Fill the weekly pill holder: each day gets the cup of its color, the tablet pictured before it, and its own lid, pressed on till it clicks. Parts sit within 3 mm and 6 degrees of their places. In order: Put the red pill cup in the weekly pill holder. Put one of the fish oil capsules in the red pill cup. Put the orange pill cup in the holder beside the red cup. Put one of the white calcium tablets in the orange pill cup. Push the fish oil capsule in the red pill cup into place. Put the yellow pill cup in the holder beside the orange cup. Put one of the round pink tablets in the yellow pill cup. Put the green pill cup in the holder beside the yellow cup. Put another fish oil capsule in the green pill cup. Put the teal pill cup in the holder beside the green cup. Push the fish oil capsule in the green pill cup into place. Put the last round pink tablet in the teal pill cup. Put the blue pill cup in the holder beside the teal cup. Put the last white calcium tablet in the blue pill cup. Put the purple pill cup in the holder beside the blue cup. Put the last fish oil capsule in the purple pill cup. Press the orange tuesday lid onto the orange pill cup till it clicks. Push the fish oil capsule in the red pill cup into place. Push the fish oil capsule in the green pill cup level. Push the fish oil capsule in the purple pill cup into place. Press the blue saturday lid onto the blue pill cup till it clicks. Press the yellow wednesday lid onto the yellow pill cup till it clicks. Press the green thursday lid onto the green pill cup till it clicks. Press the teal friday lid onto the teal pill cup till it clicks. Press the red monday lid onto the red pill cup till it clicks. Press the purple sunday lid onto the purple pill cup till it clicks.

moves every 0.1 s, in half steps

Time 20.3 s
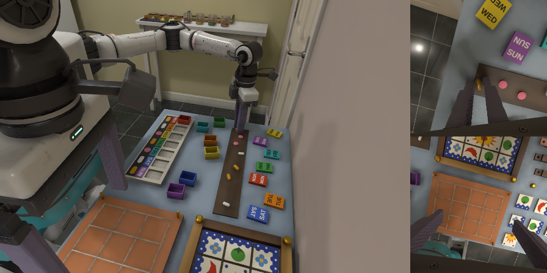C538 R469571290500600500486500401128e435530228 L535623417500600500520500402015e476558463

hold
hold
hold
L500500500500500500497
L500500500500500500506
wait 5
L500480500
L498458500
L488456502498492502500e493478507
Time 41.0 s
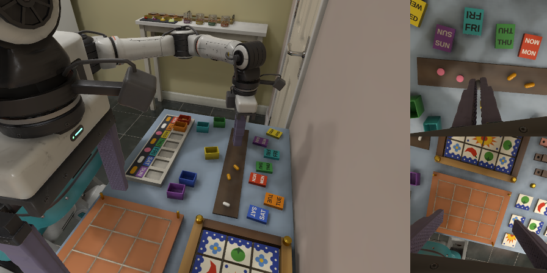C538 R469571290500600500486500401128e435529228 L528613388500600500507500400007e486559449

L417496548497434504500
L413500549497430506500
L413502551497428506500
L413500551497430506500
L413502549497430506500
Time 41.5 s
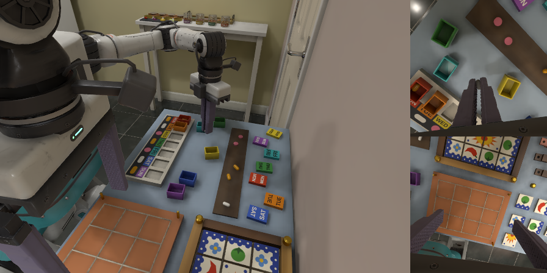C538 R469571290500600500486500401128e435529228 L504613401499600496567498425007e470560469

L415504547497430506500
L422506544497436506500
L433506538497446506500
L453506527499462506500
L473504516499478504500
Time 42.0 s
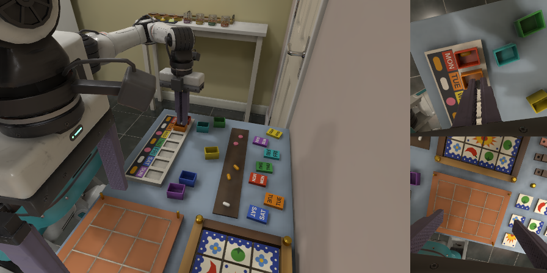C538 R469571290500600500486500401128e435529228 L485614412498600493596499471007e450559482

L489502506500490502500
hold
hold
L500508500
L500512502
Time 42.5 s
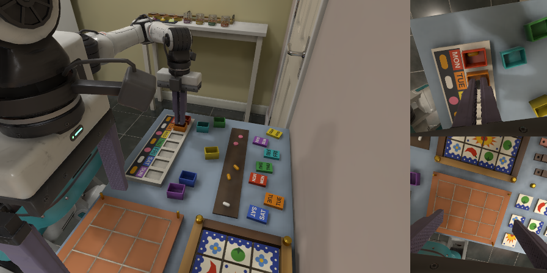C538 R469571290500600500486500401128e435529228 L484615413498600492597500475007e448559483

L501510504
L501506504
L502508502506500499500
L500512500511500498500
L500520498511500498500
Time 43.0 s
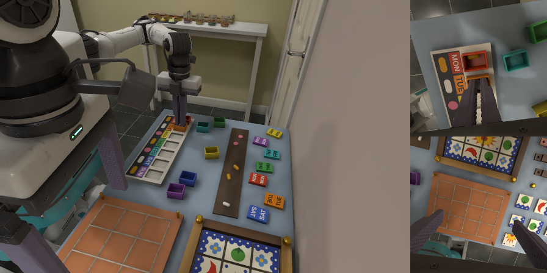C538 R469571290500600500486500401128e435529228 L484618414499600496597500475007e450559482

L498524500509500497500
L498516500
L500506500
hold
hold
L500500500500500500505
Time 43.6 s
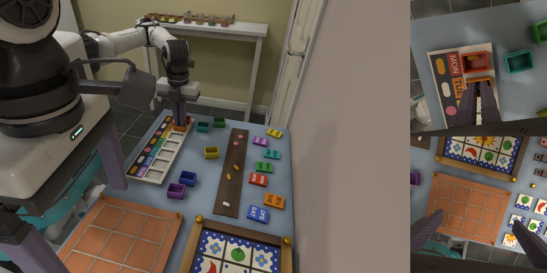C538 R469571290500600500486500401128e435529228 L484621414500600500597500475007e451560481

hold
hold
hold
hold
hold
L500482500e502488500
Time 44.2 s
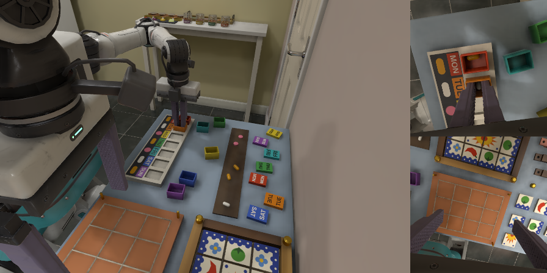C538 R469571290500600500486500401128e435529228 L484621414500600500597500475012e451560481

L500468500
L500468500
L500476498500492500500
L497484495500462500500
L491494492500430500512
